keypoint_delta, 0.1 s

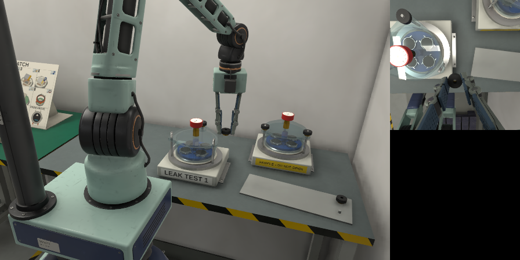R 109 386 876, 1 100 1, 100 -1 -5, 28. Base. Camera 1437, 1 41 91, 100 -3 0

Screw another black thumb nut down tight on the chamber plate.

R472502517509499494487501506 B500500500
